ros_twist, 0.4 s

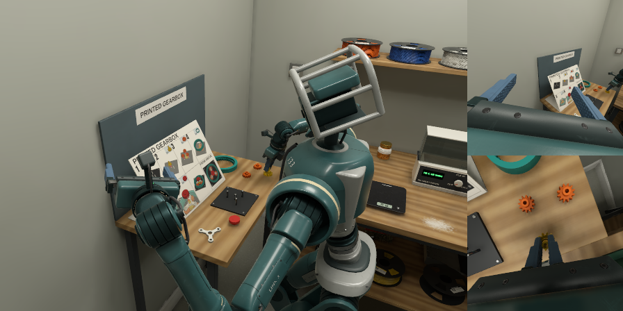R 312 -370 886, 28 -7 -96, -23 -97 0, 13. L 372 420 1272, 72 -69 -7, -68 -69 -24, 110. Base. Camera -56 929 1653, 34 -82 -47, -92 -39 3

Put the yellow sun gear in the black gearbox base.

right_twist: {linear: {x: 0.062, y: 0.175, z: 0.079}, angular: {x: 0.01, y: 0.00, z: 0.47}}
right_gripper: {position: 0.000}
left_twist: {linear: {x: 0.000, y: 0.000, z: 0.000}, angular: {x: 0.00, y: 0.00, z: 0.00}}
left_gripper: {position: 0.110}
cmd_vel: {linear: {x: 0.000, y: 0.000}, angular: {z: 0.000}}
